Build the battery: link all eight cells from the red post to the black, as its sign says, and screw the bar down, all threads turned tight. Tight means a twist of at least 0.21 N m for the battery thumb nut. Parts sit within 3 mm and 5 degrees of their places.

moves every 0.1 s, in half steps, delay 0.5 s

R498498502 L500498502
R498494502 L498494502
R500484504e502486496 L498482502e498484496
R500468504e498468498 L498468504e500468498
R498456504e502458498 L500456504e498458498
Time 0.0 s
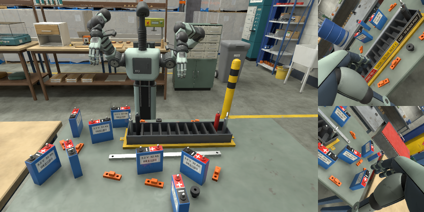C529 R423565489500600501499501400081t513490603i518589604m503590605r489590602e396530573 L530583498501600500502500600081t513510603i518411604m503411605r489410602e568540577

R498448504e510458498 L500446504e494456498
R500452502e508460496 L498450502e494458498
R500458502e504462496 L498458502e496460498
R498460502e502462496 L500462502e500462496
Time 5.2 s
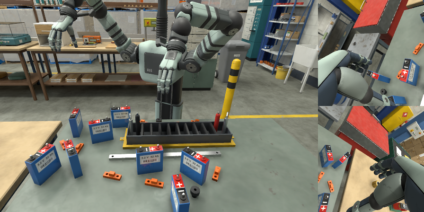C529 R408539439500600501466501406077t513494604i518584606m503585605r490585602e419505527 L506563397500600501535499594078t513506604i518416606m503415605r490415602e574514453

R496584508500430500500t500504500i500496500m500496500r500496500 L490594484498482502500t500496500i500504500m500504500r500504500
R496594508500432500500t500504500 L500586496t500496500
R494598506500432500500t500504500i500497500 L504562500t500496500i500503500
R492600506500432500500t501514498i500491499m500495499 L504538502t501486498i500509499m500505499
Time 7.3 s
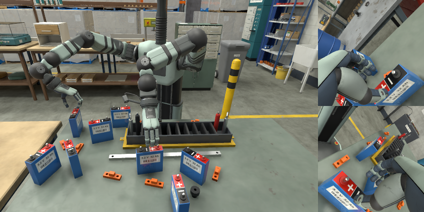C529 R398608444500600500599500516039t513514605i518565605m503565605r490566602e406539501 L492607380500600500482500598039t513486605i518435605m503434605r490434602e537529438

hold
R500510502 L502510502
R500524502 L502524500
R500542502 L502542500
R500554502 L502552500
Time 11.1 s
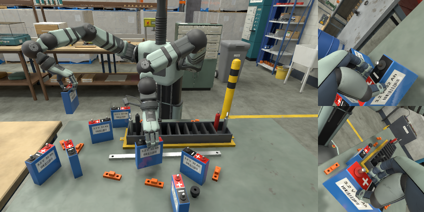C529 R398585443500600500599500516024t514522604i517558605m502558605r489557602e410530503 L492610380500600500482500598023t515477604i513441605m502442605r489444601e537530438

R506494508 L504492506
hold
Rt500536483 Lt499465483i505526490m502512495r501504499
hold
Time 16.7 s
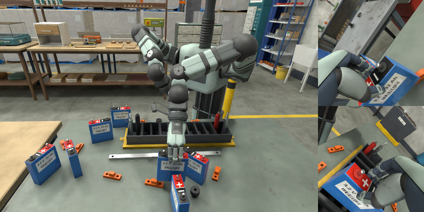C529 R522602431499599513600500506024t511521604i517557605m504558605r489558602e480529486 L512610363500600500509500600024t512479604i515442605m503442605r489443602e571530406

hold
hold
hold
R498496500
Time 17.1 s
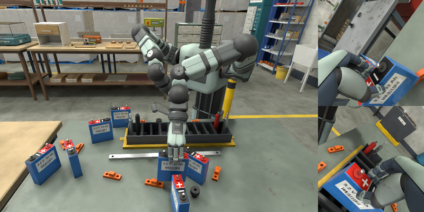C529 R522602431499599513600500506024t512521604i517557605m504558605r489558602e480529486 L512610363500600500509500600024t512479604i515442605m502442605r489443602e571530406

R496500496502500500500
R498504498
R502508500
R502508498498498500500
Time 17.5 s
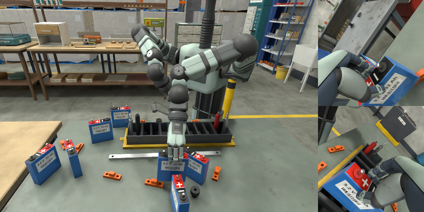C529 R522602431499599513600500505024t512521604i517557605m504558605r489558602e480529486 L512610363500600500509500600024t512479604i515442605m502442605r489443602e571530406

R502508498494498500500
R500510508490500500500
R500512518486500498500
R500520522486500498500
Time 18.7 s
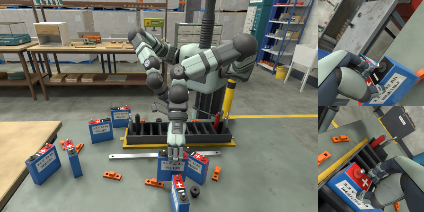C529 R521614432500600502600500506024t513521604i517557605m504557605r489557602e475533488 L512610363500600500509500600024t512479604i515442605m502442605r489443602e571530406

hold
R502498506t504529489i500483494m500491497r501495499
Rt501511498i500494499m501497500r500499500
R500498506500502500500t499500500i500501500m501500500r500501500
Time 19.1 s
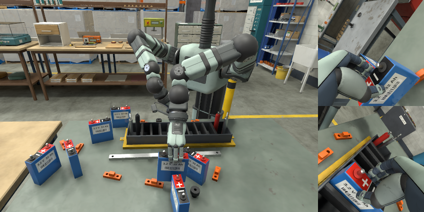C529 R521618432500600501600500506024t513521604i517557605m504557605r489557602e475535487 L512610363500600500509500600024t512479604i515442605m502442605r489443602e571530406

Rt499500500m501501500
R500498506500500500500t500500499i500501500r500501500
Ri500501500m500501500r500501500
R500496504t501498500i500503500m500503500r500503500 L500490504
R500482504t501495500i500505500m500505500r500505500 L502476504
R500464504t500496500i500503500m500504500r500503500 L502454506
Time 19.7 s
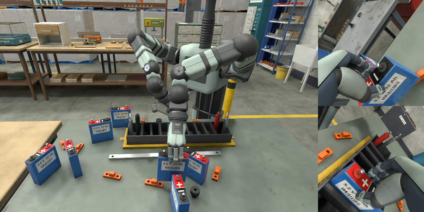C529 R521618432500600501600500506026t513519605i517558606m504558605r490558602e475535487 L512610363500600500509500600024t512479604i515442605m502442605r489443602e571530406

R498438504t500499500i500501500m499502500 L502426514500504500500
R492418504500504500500t500502500i500499500m499499500e498472524 L500404526500512502500
R470420504500514500500 L500400552500530502500
R442436503498526500500 L499412578500546502500
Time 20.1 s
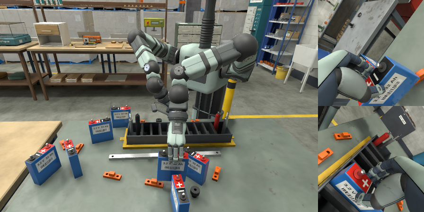C529 R521617432500600502600500506031t513517604i517561606m504561605r489560602e475535487 L512609363500600500509500600024t512479604i515442605m502442605r489443602e571530406

R414462499498538500500 L497440594502556504500
R392484497500546500500 L495470602502560504500
R384496495500548500500 L493490604502562504500
R382502495500548500500 L495496604504564504500e550510482
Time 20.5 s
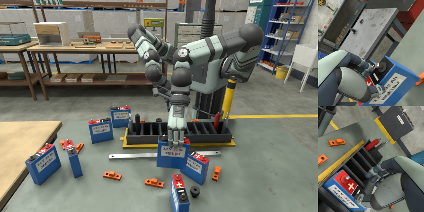C529 R519603432500600501600500503035t513516604i517563606m503563605r489563602e475530491 L512593366499600500516500599024t512479604i515442605m502442605r489443602e575523409

R386510495500548502500 L497494604506564504500e542516480
R388514495498550502500 L497494604506564504500e530514486
R386522497498550502500 L497494604506564504500
R384526497498548502500 L495494602504562502500
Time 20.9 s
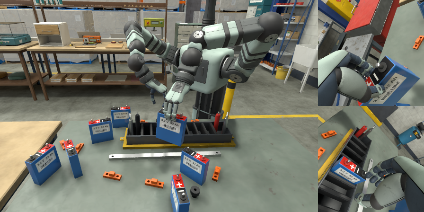C529 R499596431501600501596500473033t513517604i517562606m503562605r489563602e468527502 L511583387497600502556501583024t512479604i515442605m502442605r489443602e590514412

R386528495498548500500 L495496592504556502500
R386528495500550500500 L497500578506548500500
R396522495500546502500 L498512552504530500500
R414514497500538502500 L500532526502514500500
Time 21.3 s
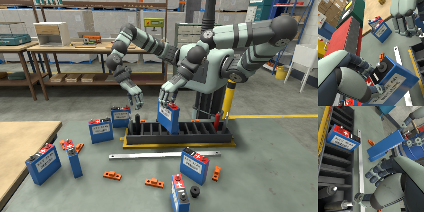C529 R469600429500600500576500435033t513517604i517562606m503562605r489563602e460533511 L510583412496600508591500541024t512479604i515442605m502442605r489443602e601517408

R444506498498526502500 L502556510502506500500
R472502500498514502500 L504572502
L504558500
R500498502 L502530500
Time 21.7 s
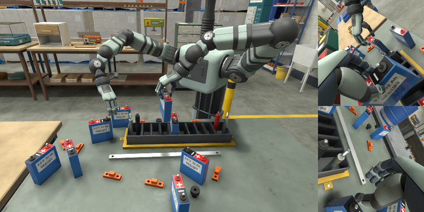C529 R444606427501600500548500412033t513517604i517562606m503562605r489563602e457539511 L509585429499599511600500507024t512479604i515442605m502442605r489443602e600519407

L502508502
hold
hold
R504498502
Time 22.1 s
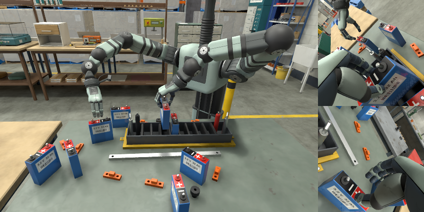C529 R435608427500600500536500407033t513517604i517562606m503562605r489563602e456541511 L509599430500599512600500504024t512479604i515442605m502442605r489443602e595524403

hold
hold
R504498500
R506498498 L502494500
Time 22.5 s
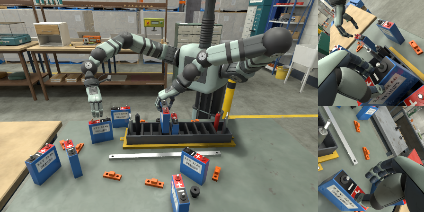C529 R435607427500600500536500407033t513517604i517562606m503562605r489563602e456541511 L509601430500599512600500504024t512479604i515442605m502442605r489443602e595525403

hold
R504498502
hold
hold
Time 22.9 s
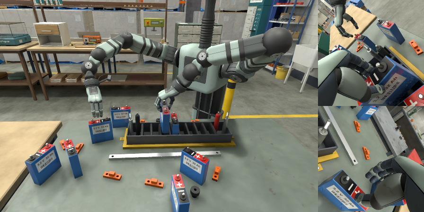C529 R435607427500600500536500407033t513517604i517562606m503562605r489563602e456541511 L509601430500599512600500504024t512479604i515442605m502442605r489443602e595525403

R500510504t500497500i500502500m500502500r500502500 L506494504500508502500
R498524506i500503500m500503500r500503500 L510496504500514502500
R500542504 L508502502
R502552502e492538488 L504506502
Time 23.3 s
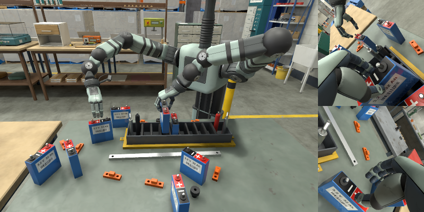C529 R436608426500600500536500407033t513517604i517562606m503562605r489563602e456541510 L509601430500599512600500504024t512479604i515442605m502442605r489443602e595525403

R502542504e494534490 L502508502e496516490
R502524504500502500500 L502508500e496518490
R504510502 L502508496e496510494
R504500502500500500500 L504506496496500500500e492502500
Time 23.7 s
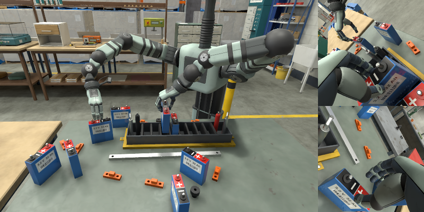C529 R435611427500600500536500407037t513514604i517564606m503564605r489565602e456543510 L510601430499599513600501498024t512479604i515442605m502442605r489443602e596526402

L504510504490500500500e482496506
L502514514486500500500
L500520520488500500500
L500528518490500500500
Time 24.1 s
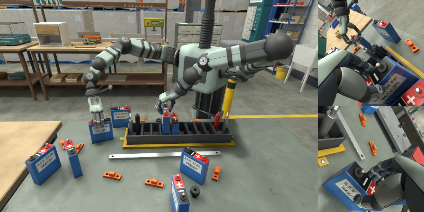C529 R435620427500600500535500407039t513514604i517565606m503565605r489566602e454548510 L510604429500599512600501498024t512479604i515442605m502442605r489443602e596529400

L502532512492500500500
L502532508
L504524504
L504514502
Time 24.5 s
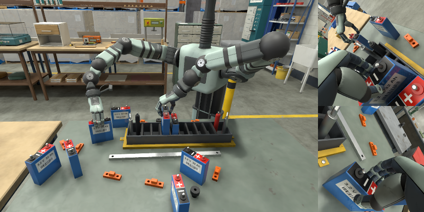C529 R435620427500600500536500407039t513514604i517565606m503565605r489566602e454548510 L510608430500600505600500498024t512479604i515442605m502442605r489443602e593528401

L502504504
L502498504
hold
hold
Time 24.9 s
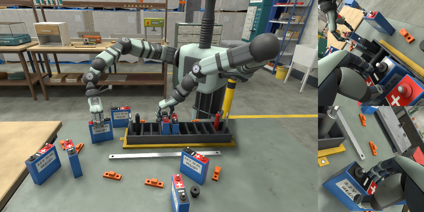C529 R435620427500600500536500407039t513514604i517565606m503565605r489566602e454548510 L510616432500600501600500498024t512479604i515442605m502442605r489443602e586529401

Rt500502500i500497500m500498500r500498500 L502500502t502472489i502519493m501508497r499503499
Rt500506500i500494500m500495500r500495500 Lt500490498i501506499m500503500r500501500
Ri500494500m500495500r500495500 Lt500501500i499500500m500499500r500499500
Rt500505500i500494500m500495500r500494500 Li499499500
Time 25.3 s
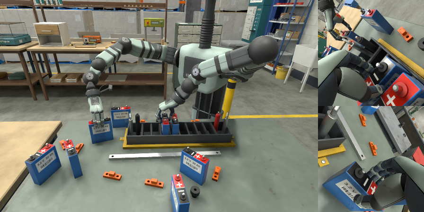C529 R435620427500600500536500407039t513514604i517565606m503565605r489566602e454548510 L510618433500600501600500498024t512479604i515442605m502442605r489443602e585531400

Rt500504500i500498500m500495500r500494500 Li499499500m500499500r500499500
Rt500499500m500497500r500494500 Lt500500499i500499500m500499500r500499500
Rt501514497i500490498m500497499r500497499 Lt500502500i500497500m500497500r500497500
Rt502528490i500483494m500494497r500495499 Lt501506500i500495500m500495500r501496500
Rt504538482i499478491m500490496r501494498 Li501496500
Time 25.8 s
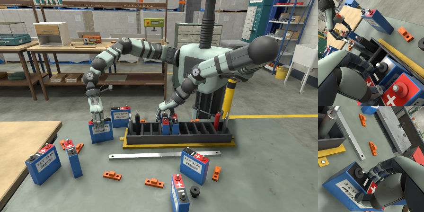C529 R435620427500600500536500407030t513518604i517561606m503561605r489562602e454548510 L510618433500600501600501498026t512480605i516442606m502442605r488442602e585531400

Lt502505500i502499500m501499500
R502496502t504537482i500477491m501489496 L504496502i502502500m501502500
R502484502t504536483i501476491 L506482502
R504470502 L506464500m500501500
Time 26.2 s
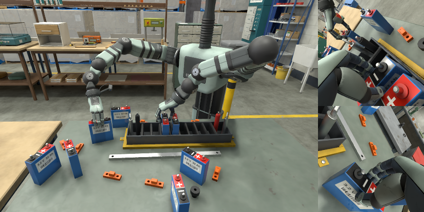C529 R435620427500600500536500407027t513519605i517558606m503558606r489558603e454548510 L510618433500600501600500498029t511481604i515439606m502440605r488441602e585531400

R506440500 L504438494t501503501
R508418502 L506422482t500500501
R512404502500498500500 L510434452500498500500t500498500
R518404502500494500500 L509460420500496500500t499497500
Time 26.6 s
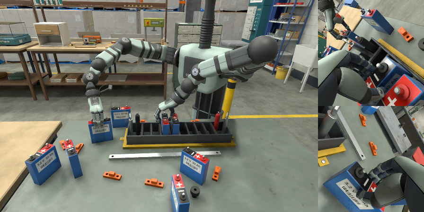C529 R435620427500600500536500407024t514522604i517558605m503558605r490558602e454548510 L509618433500600501600500498033t512483604i517436606m503437605r489437602e585531401

R538408500500488500500 L509482396500494500500e542526480
R560412501502480498500t501536482 L511496384500494500500
R584410503502470498500 L513500380498494500500
R602410505502464498500 L513498380498494500500
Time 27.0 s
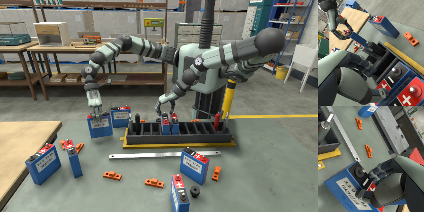C529 R435610427500600500536500407024t515521604i516558605m504557605r490556602e455543511 L510606430500600501600500498036t513486605i517438606m503438605r489437602e592524403

R608420509502462496500 L513498384498494500500
R608438509502462496500 L511500384
R604462505504462496500t500536483 L509504384498496500500
R604482505504462498500e518494474 L509510382498494500500
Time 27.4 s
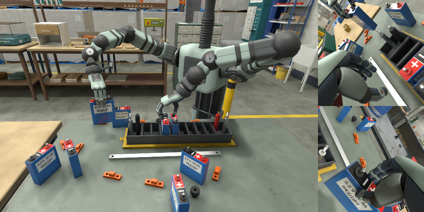C529 R445588427501600501547500412024t515522604i515558605m504557605r490556602e461529512 L512601405500600501600500503033t512483605i517438606m503438605r489437602e604529400

R604492505504460498500e516498474 L509518380498492500500
R604496505504460496500 L509522384
R606494507504462498500 L509518396498494502500
R606496507502462498500 L509514410
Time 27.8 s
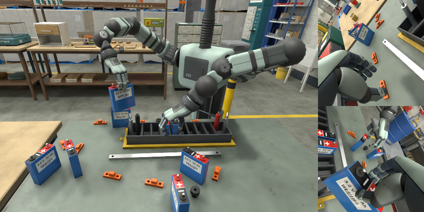C529 R465574428502600502568500427024t515522604i515558605m504557605r490556602e466522512 L514600382500600501600500506033t512483605i517438606m503438605r489437602e604532398

R604496507502462498500t499536483 L507506442498496500500
R604496507504462498500 L504502472
R604494509504462498500 L500498492
R600496509504464498500
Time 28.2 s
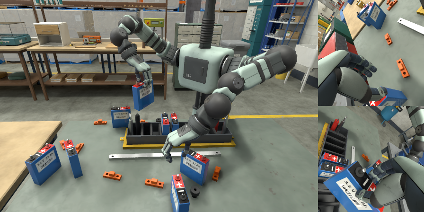C529 R488572429503600506587501450024t515522604i515558605m504557605r490556602e470520507 L515605355500600500600500510033t512483605i517438606m503438605r489437602e596538396

R586502507502470500500
R566514505502476500500
R538534504502484500500 L500498504
R516556504
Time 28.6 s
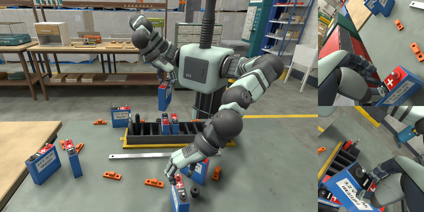C529 R514572430501599510598500482024t513521604i515558605m504557605r490557602e480518497 L517607340500600500599500513033t512483605i517438606m503438605r489437602e588544394

R504572504500498498500
R498576504
R498572504
R502562506e492536478
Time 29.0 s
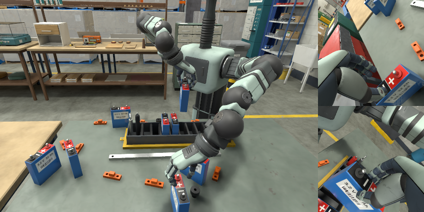C529 R531574430499599512600501502024t513521604i515558605m504558605r490557602e486518491 L517607340500600500599500513033t512483605i517438606m503438605r489437602e588544394

R502542506
R500520504
R500504504
hold
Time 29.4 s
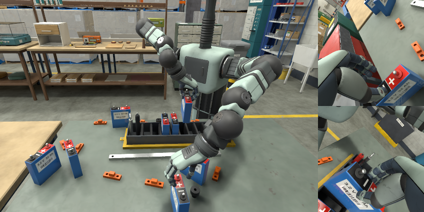C529 R533590430500599513600500505024t512521604i515558605m504558605r490557602e485524486 L516607340500600500599500513033t512483605i517438606m503438605r489437602e588544394

hold
hold
hold
hold
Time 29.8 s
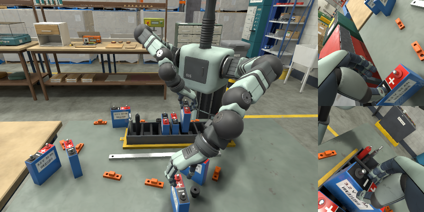C529 R533601430500599513600500505024t512521604i515558605m504558605r490557602e483530484 L517607340500600500599500513033t512483605i517438606m503438605r489437602e588544394

R496494506 L500498508
hold
hold
hold
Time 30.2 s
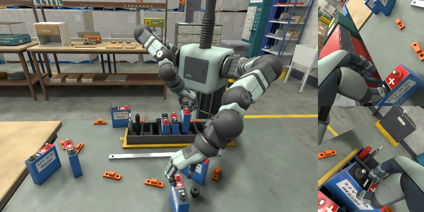C529 R533601431500599513600500505024t512521604i515558605m504558605r490557602e483530483 L517607340500600500599500513033t512483605i517438606m503438605r489437602e588544394

hold
R498500502500494500500 L502510504t500503500i500497500m500497500r500497500
R494504500500490500500 L504524504
R496508500 L502540504t500503500m500497500
